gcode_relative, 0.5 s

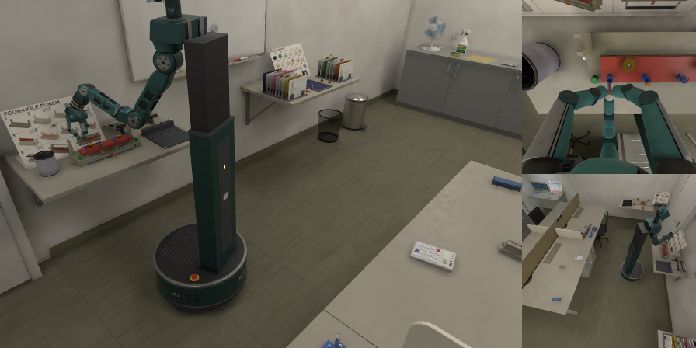R 556 134 140, 1 0 -100, -78 -63 -1, 10, tips 0 -12 152, 12 7 152, -12 7 152. Base. Camera -908 1329 950, 32 -79 -52, -92 -39 2

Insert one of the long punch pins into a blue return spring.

G91 G1 X1.0 Y-0.7 Z-12.8 A-0.5 B0.1 C0.0 S0.0
